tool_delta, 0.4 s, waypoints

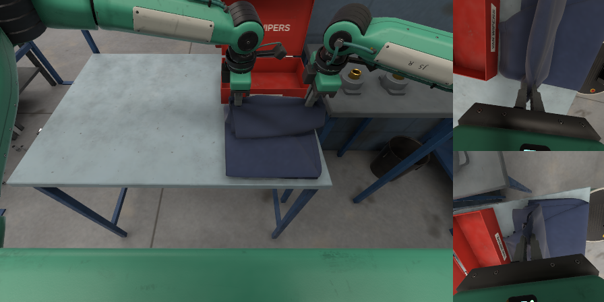R 236 409 461, 0 99 14, 0 14 -99, 9. L 33 407 464, 0 99 14, -1 14 -99, 8. Base. Head 0 55. Camera 569, 0 82 57, 100 0 0

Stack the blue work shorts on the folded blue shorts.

R500621569522500500499 L500621568522500500497 B500500500
